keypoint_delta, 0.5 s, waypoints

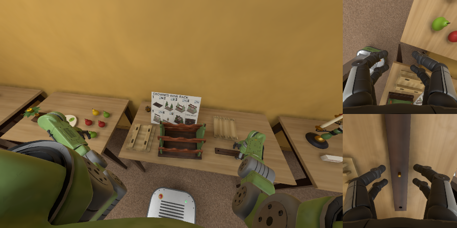R 514 884 310, 1 100 0, -15 0 -99, 60, tips 19 -38 146, 18 38 147, -18 38 147, -18 -38 146. L -564 701 310, 0 100 0, -15 0 99, 51, tips 18 33 147, 18 -34 147, -18 -34 147, -18 34 147. Base. Camera 917, 0 79 62, 100 0 0

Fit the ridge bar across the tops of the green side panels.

R499502500500500504499500495t500499500i500500500m500500500r500500500 L500500500500500505501500496t500500500i500499500m500499500r500501500 B500500500
